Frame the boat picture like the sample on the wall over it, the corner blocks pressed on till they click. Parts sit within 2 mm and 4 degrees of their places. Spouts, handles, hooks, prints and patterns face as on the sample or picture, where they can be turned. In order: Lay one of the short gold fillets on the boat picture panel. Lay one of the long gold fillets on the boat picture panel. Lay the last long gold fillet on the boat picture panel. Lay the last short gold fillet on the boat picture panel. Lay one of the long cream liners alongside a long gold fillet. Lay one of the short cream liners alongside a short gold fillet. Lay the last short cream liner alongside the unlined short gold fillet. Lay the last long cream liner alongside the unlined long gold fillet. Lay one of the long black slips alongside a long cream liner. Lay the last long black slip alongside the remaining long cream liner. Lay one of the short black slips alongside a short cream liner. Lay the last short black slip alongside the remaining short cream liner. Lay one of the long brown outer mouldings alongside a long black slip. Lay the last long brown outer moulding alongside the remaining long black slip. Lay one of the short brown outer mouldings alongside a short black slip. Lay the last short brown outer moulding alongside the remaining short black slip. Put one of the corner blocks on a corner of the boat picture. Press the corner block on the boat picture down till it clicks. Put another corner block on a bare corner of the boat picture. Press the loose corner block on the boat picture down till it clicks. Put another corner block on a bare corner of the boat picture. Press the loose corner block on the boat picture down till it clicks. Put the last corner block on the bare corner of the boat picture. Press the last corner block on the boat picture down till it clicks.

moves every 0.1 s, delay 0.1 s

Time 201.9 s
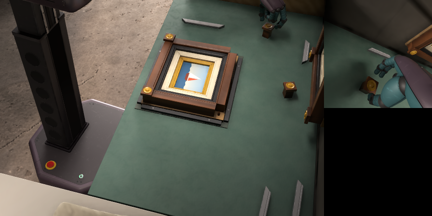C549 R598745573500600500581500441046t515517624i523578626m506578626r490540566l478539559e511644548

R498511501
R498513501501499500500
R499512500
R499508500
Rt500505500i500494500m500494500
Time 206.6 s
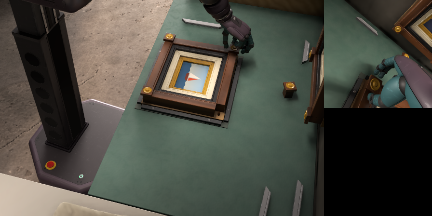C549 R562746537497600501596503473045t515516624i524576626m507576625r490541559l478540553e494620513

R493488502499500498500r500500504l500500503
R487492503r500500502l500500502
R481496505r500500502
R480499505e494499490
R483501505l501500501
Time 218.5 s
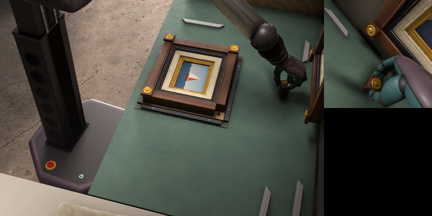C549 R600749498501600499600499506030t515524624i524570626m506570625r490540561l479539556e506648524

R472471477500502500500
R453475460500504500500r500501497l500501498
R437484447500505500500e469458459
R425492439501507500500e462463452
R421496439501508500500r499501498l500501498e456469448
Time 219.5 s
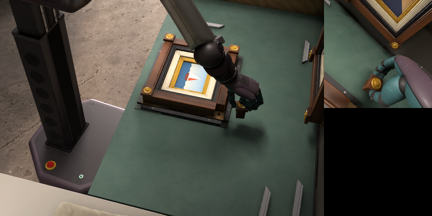C549 R557740465501600500599499489030t515524624i524570626m507570625r490542556l478541551e482622496

R466499497500509500500
R476500508500508500500
R484500515500508500500
R492501519500506500500
R496501519500505500500
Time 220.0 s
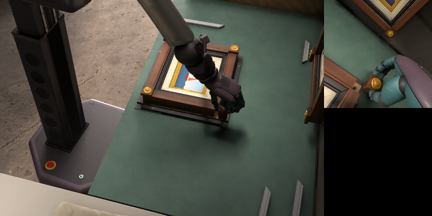C549 R546741466501600500597499477030t515524624i524570626m507570625r490543556l478541551e466619485

R499502514
R499502508500502500500
hold
hold
hold
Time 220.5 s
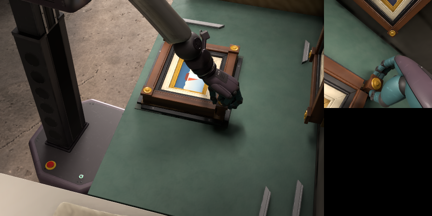C549 R545741469500600500597499474030t515524624i524570626m507570625r490543556l478541551e462622481

hold
R498501504
R497502506500501500500
R496504507501501500500
R496505506
R497508505
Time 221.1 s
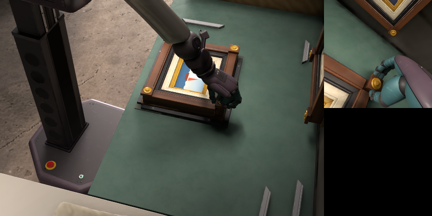C549 R545743471500600500596500473030t515524624i524570626m507570625r490543556l478541551e460624479

R498509503500501500500t502517496i498491498m499492498
R499509502t501506499i499497499m500497499
R499508501t500499500i500501500m500501500
Rt500497500i501503500m500503500
Rt500495500i501505500m500505500
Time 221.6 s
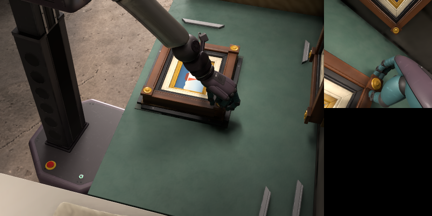C549 R544746471500600500596500473034t515522625i524571626m506572625r490543556l478541551e458628477

R499497501t500494500i500506500m500507500r500498504l500500503
R499492501t500496500i499504500m500504500l500499503
R500487501m500501500r500498507l501498506
R499486501499500501500r500500504l500499504
R494488503r500500502l500500503e498487505
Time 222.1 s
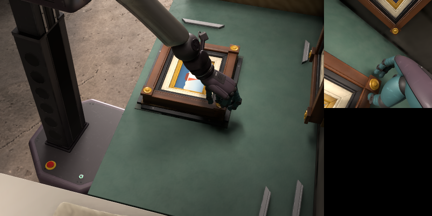C549 R544744472500600500596500473045t515517624i524577626m506577626r490541561l479540556e459626477

R488492505r500500502l500500502e488494497
R482496505500500500500r500500502e478501490
R480498506e477504489
R483501505r500500502l501500501e480507490
R488503504
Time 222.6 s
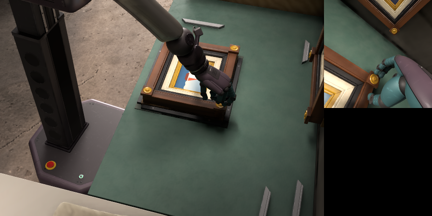C549 R539742473500600500596500473045t515517624i524577626m506576625r490541564l478539558e454624477

R494506503
R497509502r500499501l500500501
R499510501
R498511501i500499500
R498511500
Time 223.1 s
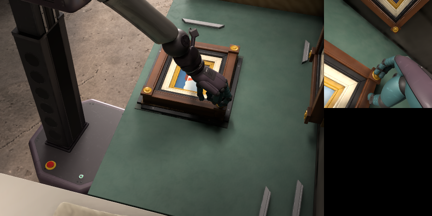C549 R538744474501600500596499473043t515517624i524576625m506575625r490540566l479539560e449628473

R498510501m500502501
Rm500503501
Rm500504501
Ri500501501m500505501
hold
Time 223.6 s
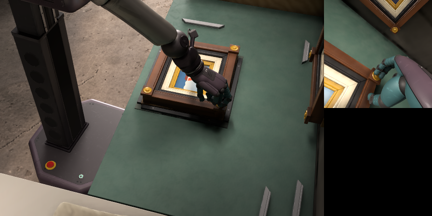C549 R538744474502600500596498473043t515517625i524575625m506574624r490540566l479539560e448630472

R497504501i500502501m500506502
R497496501
R498488501t500489500i500515500m501519501
R499481501t500487500i500519500m501523500
R496471503t500488500i500513499m500514499e506464517
R489463504i500503499m500501499e499458520
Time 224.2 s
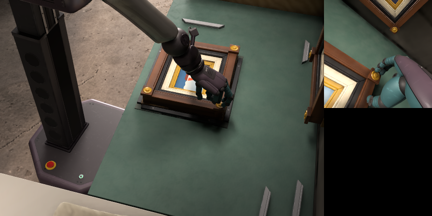C549 R537741473500600500596500473065t515509625i524588626m507591626r490540566l479539560e450624475

R479457506i500497500m500495500e488452522
R467455509e477449524
R458456512m500498500e468452524
R453461514e462457523
R456469513e464466520
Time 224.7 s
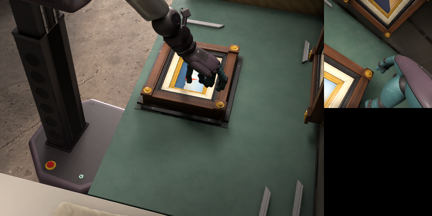C549 R527724476500600500596500473072t515503625i524590626m507591625r490540566l479539560e440603485

R465479511e471476515
R476488508e481486510
Re491493505
R494498502
hold
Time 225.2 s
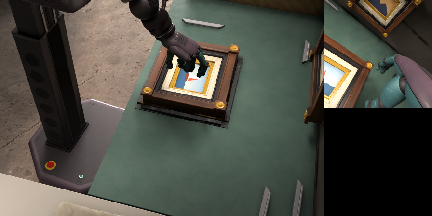C549 R516717479500600500596500472072t515503625i524590626m507591625r490540566l479539560e432597488

hold
hold
hold
hold
hold
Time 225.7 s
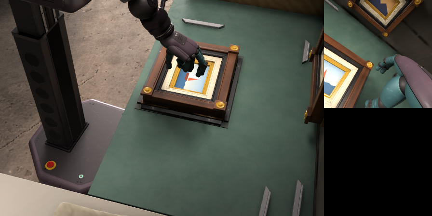C549 R516717479500600500596500473072t515503625i524590626m507591625r490540566l479539560e432597488

hold
hold
hold
hold
hold
